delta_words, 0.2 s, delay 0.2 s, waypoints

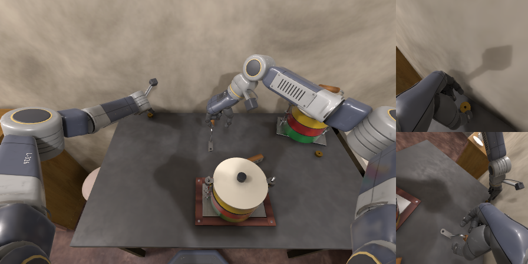R 76 478 432, 12 99 -1, -99 12 8, 22, tips 15 21 124, 15 72 125, 7 43 74, -10 41 66, -21 39 59. L -238 591 631, 26 89 38, 83 0 -56, 24, tips 15 -20 124, 15 -74 125, 7 -44 75, -10 -40 66, -21 -39 59. Base. Head 0 50. Camera 1416, 0 77 64, 100 0 0

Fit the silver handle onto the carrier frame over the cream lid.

R left 16 down 25 away 80 ccw 1 tipright 3 close 1t501500500i500500500m500500499r500500499l500500500 L right 0 open 1t500501500i500500500m500501500r500500499l500500500 B499499500 E500500
